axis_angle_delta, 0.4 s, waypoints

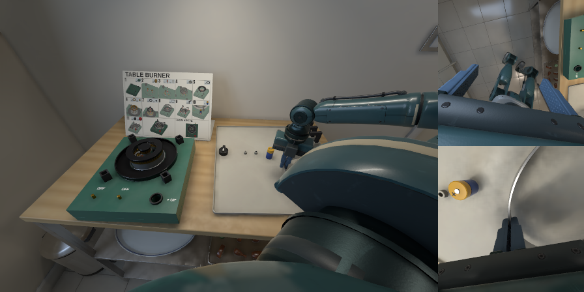R 250 -502 905, 1 0 -100, -91 -42 -1, 3. L 309 251 1210, 0 0 -100, 34 -94 0, 110. Base. Head -41 40. Camera 94 -56 1334, 58 -50 -64, -65 -76 0

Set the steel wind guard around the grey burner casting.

right position: 3.7 5.8 6.0; rotation: 0.00 0.02 1.00 11.7; gripper: 0.0
left position: 0.0 0.0 0.0
base: 0.0 0.0 0.0
